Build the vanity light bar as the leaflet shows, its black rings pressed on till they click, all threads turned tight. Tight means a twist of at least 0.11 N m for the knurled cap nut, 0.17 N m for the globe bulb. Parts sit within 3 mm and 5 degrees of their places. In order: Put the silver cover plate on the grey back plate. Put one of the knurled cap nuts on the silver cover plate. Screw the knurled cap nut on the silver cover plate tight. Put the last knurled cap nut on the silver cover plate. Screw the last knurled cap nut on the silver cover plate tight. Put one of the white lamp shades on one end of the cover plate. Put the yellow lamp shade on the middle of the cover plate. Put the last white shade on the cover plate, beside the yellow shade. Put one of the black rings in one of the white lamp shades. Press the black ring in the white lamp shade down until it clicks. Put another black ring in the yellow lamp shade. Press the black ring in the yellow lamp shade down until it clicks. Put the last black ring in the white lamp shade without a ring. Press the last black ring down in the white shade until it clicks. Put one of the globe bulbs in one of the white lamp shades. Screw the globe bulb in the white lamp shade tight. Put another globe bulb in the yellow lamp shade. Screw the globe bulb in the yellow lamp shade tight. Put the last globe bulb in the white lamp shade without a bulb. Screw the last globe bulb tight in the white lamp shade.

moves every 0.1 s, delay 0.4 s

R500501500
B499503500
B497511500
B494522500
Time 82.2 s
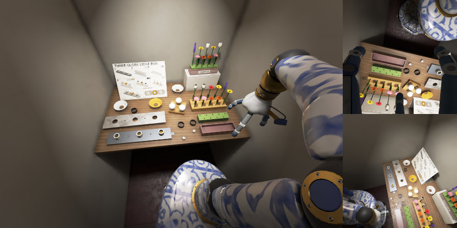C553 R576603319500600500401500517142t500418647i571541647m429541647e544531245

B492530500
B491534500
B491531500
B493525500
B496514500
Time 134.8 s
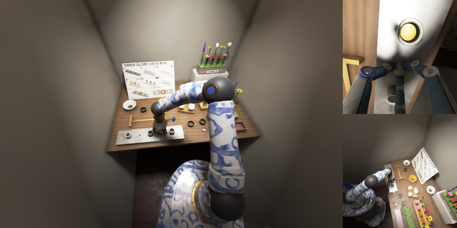C553 R483679347500600499478499403021t500483647i516509647m482511647e539563319

R501501500501549500500t500512494i484491491
R501501501501551500500
R501500501500551500500
R501501501500551501500
R501501501501551501500
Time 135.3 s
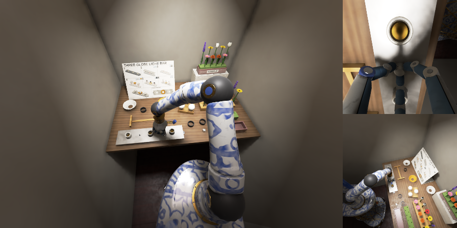C552 R483679347500600500444500417018t500483646i514508646m484510647e535561316

R500500501501550500500m516488490
R501500501500543500500
R501501501500535500500
R501501501500530500500
R501500501500529500500
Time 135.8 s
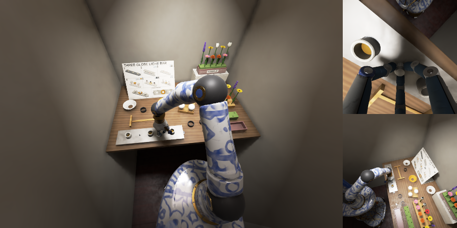C552 R483680347500600500400500494018t500484646i515508647m485510647e527557312

R501500501500530500500
R501500501501530500500i482492490m515488491
R501500501501529500500
R501500501500529500500
R501501501500529500500
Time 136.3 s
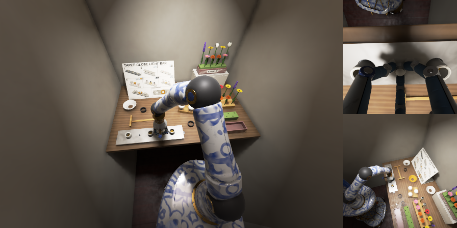C553 R483680347500600500415500552018t500484646i515508647m485510646e522556309

R501501501501529500500
R501500500501530500500
R501500500500530501500i482493491m514488492
R501501501500529501500
R501501501500529500500
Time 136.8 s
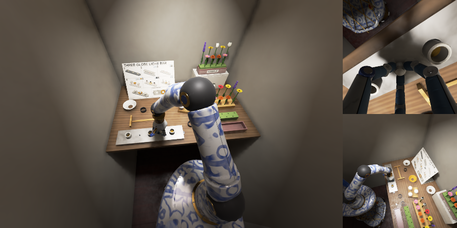C553 R483680347500600500453500588018t500483646i515508646m485510646e518555306

R501501500500530500500
R501501500500530500500
R501501500500529500500e495499496
R501501500500529500500
R501501500500529500500i481495491
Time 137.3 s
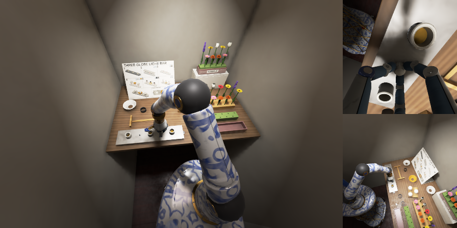C552 R483680347500600500505500600018t500483646i515507646m485509647e514555303

R500501501500530500500i480497490m512487491
R500501501501530500500
R500501501501529500500i478498490m510486492
R501501501500522500500
R501500500500515500500t501513493i480502491m510483491
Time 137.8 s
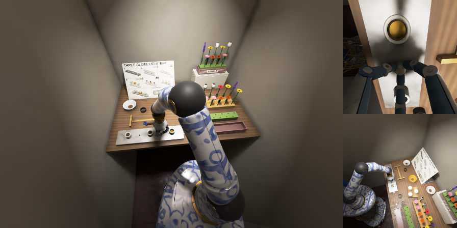C552 R483680346500600500554500584018t500483646i517505647m487510646e510555301

R501500500500511500500
R501500500500510500500t501513493i479505492m509481491
R500501500500499500500
Rt501513494i479506492m509479491
hold
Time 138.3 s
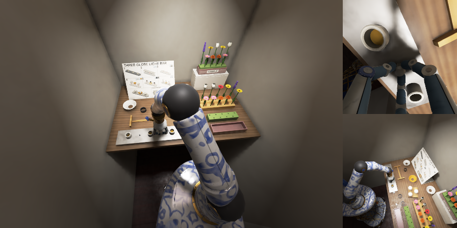C553 R483680347500600500582500557017t500483646i516502646m487512646e507555299

hold
hold
R501500499t501511495i483504493m509483492
R501499499t500505498i494500498m504494497
Rt500499500i500501500m499500500
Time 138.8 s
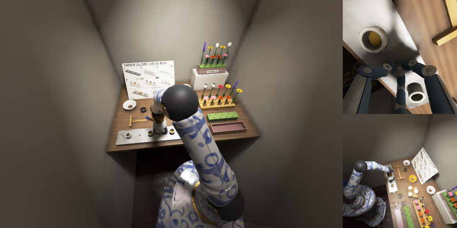C553 R483680347500600500582500557017t500483646i515503646m486511646e507556299

Rt500499500i501501500m499500500
Rt500498500m498500500
Rt500498500i500502500m498500500
Rt500496500i503503500m496502500
Rt500494500i506508500m494502500
R500495500i505508500m494501500
R500487500i503506500
R504481500500498500500m498499500
R509479501500493500500
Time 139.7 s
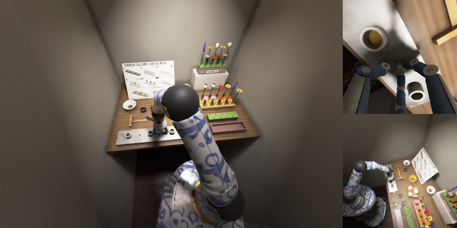C553 R483680347500600500583500556026t500478647i519506646m483513647e507555299

R521482502500486500500
R535487503500479500500
R548491505500473500500
R558494506499468499500
R563497506499466499500
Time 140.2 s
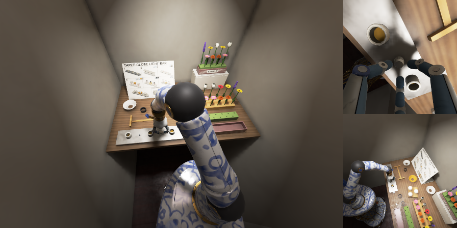C553 R485671347500600500579500562036t500474647i523513646m478513647e513550295

R564500506499465499500
R564502505500465499500
R564503506500464499500
R564504506499465499500
R563506506499465499500
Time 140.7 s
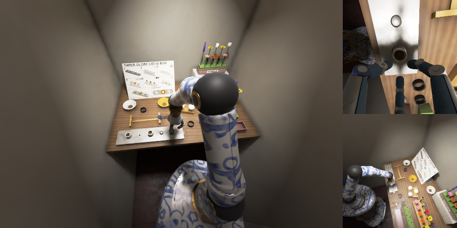C553 R513667350500600500537500593036t500474647i523513646m478513647e531545297

R559507506500467499500
R551509505500471500500
R539511503500477500500
R526512502500484499500
R514510501500490499500
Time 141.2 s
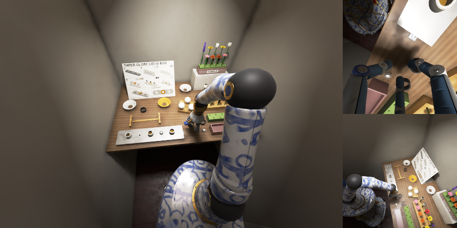C553 R546669353500600500475500597036t500474647i523513646m478513647e550545299

hold
R501502500
hold
hold
R499504500
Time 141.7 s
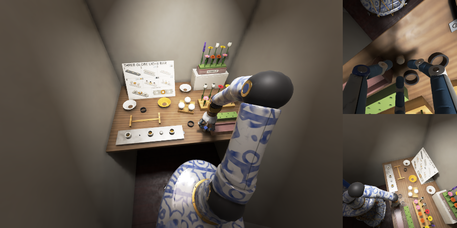C553 R561673355499600500447500585036t500474647i523513646m478513647e558548302

R499508501
R499514501
R499518501
R499520500500500499500
R499520501
R499518500
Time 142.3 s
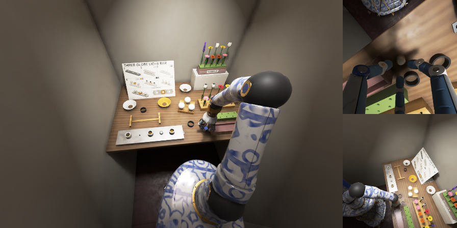C553 R561675355500600500446500584036t500474647i523513646m478513647e558550304

R500514500
R500509500t500505500i496498500m505497500
hold
Rt500505500
Rt500505500i496498500m505497500
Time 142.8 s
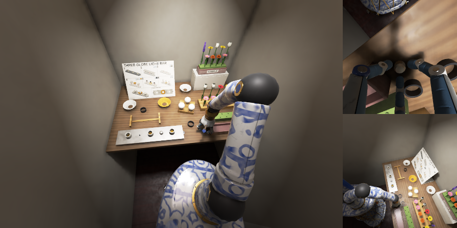C553 R560685355501600500446501584036t500474647i523513646m478513647e558555310

R501502499t500505500i496498500m505497500
Rt500505500
Rt500501500i496498500m501499500
R500502499t500503499i497499499m504497498
Rt500507496i491495495m510493494
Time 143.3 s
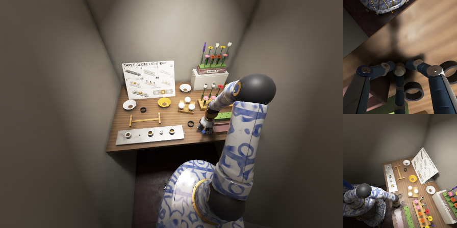C552 R560686356501600500446500584024t500481647i519510646m483510647e558555310

Rt500512494i486492492m516490491
R500501500t500512494
hold
hold
hold
